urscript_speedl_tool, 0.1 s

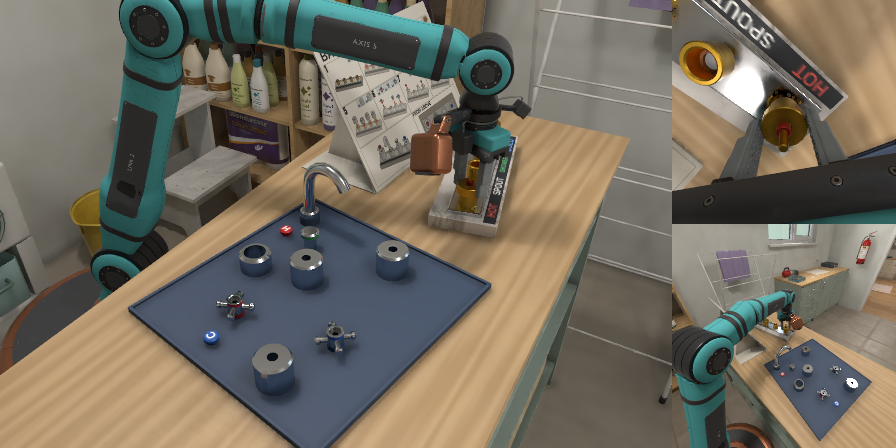R 237 573 937, 0 100 0, 56 0 -83, 45. Base. Camera 652, -1 58 82, 100 1 0

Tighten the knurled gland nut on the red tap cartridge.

speedl(in_tool([0.000, 0.000, 0.000, 0.00, 0.00, 0.00]), a=5)
rq_move(175)
set_base([0.000, 0.000, 0.00])
